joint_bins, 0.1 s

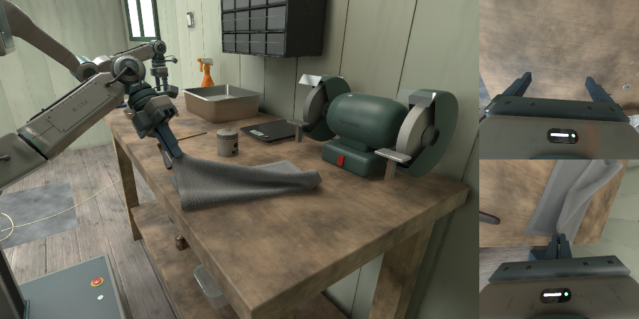R joints -6 25 127 -11 -107 -22, 423 -444 80, 25 -56 -79, 32 -73 61, 4. L joints 42 22 63 17 -106 -10, 685 464 65, 0 0 -100, 0 -100 0, 110. Torso joints 847. Camera 230 -1034 327, 48 78 -40, 85 -53 -1

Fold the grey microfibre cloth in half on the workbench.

126 125 126 126 133 127 10 128 128 128 128 128 128 255 128
